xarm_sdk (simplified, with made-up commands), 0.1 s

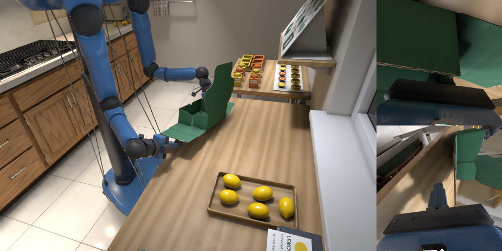R 402 -257 60, 39 80 -45, 10 45 89, 0. L 503 122 21, 40 -31 -86, 21 95 -24, 7. Base. Camera 742 -1033 728, -28 78 -56, 95 29 -6
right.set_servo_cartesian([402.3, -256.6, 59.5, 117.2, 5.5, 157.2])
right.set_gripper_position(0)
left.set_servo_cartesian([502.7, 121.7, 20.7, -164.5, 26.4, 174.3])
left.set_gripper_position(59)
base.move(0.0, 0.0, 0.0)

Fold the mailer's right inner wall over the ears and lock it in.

right.set_servo_cartesian([403.5, -254.4, 58.8, 117.5, 5.6, 157.0])
right.set_gripper_position(4)
left.set_servo_cartesian([502.6, 121.6, 17.8, -163.9, 26.3, 174.4])
left.set_gripper_position(0)
